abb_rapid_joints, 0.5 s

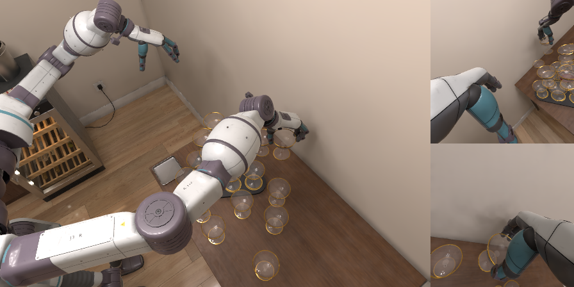R joints 112 10 -97 54 -117 63 -120, 991 33 231, 0 0 -100, 99 -11 0, 78, tips 22 9 153, 30 108 155, 6 107 154. L joints 62 71 -13 118 70 -91 31, 620 445 406, 0 0 -100, -100 0 0, 119, tips 21 13 152, 30 -130 154, 6 -130 154. Torso joints 494. Camera 644 -530 1123, 8 58 -81, 95 -29 -11
T_ROB_R: MoveAbsJ [111.5,9.6,-96.6,54.0,-117.4,63.1,-120.5], vmax, fine, tool0;
T_ROB_R: g_MoveTo 78.5;
T_ROB_R: Set_thumb [21.7,8.7,153.3];
T_ROB_R: Set_index [30.4,108.0,154.6];
T_ROB_R: Set_middle [5.6,107.2,154.4];
T_ROB_L: MoveAbsJ [61.9,71.4,-12.9,118.1,69.5,-91.3,30.6], vmax, fine, tool0;
T_ROB_L: g_MoveTo 119.0;
T_ROB_L: Set_thumb [21.4,13.5,151.9];
T_ROB_L: Set_index [29.9,-129.6,153.6];
T_ROB_L: Set_middle [5.8,-130.1,154.5];
Set_torso [494.4];

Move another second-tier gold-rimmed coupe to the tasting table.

T_ROB_R: MoveAbsJ [105.4,8.1,-99.2,50.8,-121.6,56.8,-117.4], vmax, fine, tool0;
T_ROB_R: g_MoveTo 63.9;
T_ROB_R: Set_thumb [22.3,20.8,153.2];
T_ROB_R: Set_index [30.2,99.7,154.7];
T_ROB_R: Set_middle [5.8,103.6,153.9];
T_ROB_L: MoveAbsJ [61.7,71.5,-12.7,118.2,69.6,-91.2,30.7], vmax, fine, tool0;
